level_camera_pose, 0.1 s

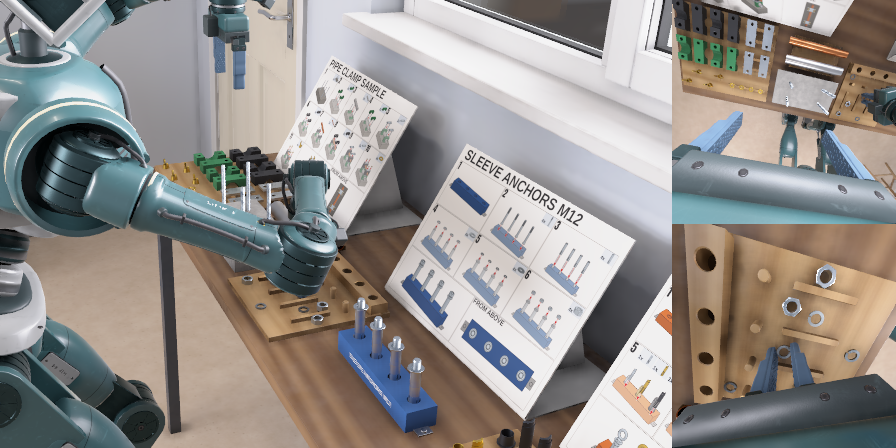R -26 765 1368, 0 100 -1, -62 -1 -78, 19. L -188 459 1645, 0 100 0, 40 0 -92, 110. Base. Camera 1547, 1 42 91, 100 -4 0
R494691592500600499438499422019 L453615661500600500540500408110 B500500500

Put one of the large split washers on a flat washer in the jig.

R494691592500600499438499422000
